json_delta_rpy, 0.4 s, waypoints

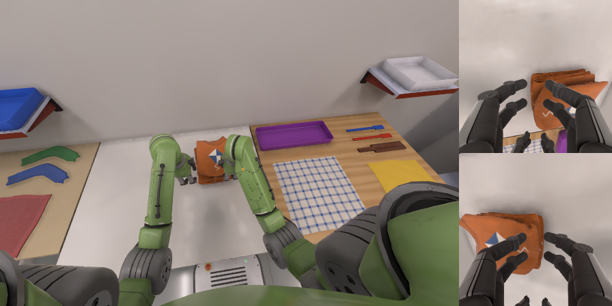R 469 -53 950, 25 12 -96, -97 -4 -26, 27, tips 18 -21 147, 18 22 147, -18 22 147, -18 -22 146. L 464 109 962, 17 -11 -98, 98 -1 18, 28, tips 18 22 147, 18 -22 147, -18 -22 147, -18 22 147. Base. Head -8 55. Camera 104 -10 1608, 57 -8 -82, -14 -99 0

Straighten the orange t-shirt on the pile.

{"right": {"position": {"x": 8.9, "y": 0.3, "z": -2.5}, "rotation": {"roll": 1.8, "pitch": 1.2, "yaw": 0.3}, "grip": 0.22, "thumb": {"thumb_x": 0.0, "thumb_y": -1.0, "thumb_z": 0.4}, "index": {"index_x": 0.0, "index_y": 0.4, "index_z": 0.1}, "middle": {"middle_x": 0.0, "middle_y": 0.4, "middle_z": 0.1}, "ring": {"ring_x": 0.0, "ring_y": -0.7, "ring_z": 0.7}}, "left": {"position": {"x": 24.5, "y": -56.9, "z": -15.6}, "rotation": {"roll": -0.7, "pitch": -3.6, "yaw": -10.4}, "thumb": {"thumb_x": 0.0, "thumb_y": -0.1, "thumb_z": 0.0}, "index": {"index_x": 0.0, "index_y": -0.4, "index_z": 0.1}, "middle": {"middle_x": 0.0, "middle_y": -0.6, "middle_z": 0.3}, "ring": {"ring_x": 0.0, "ring_y": 0.0, "ring_z": 0.1}}, "base": {"forward": 0.0, "left": -0.1, "turn_left": 0.0}}
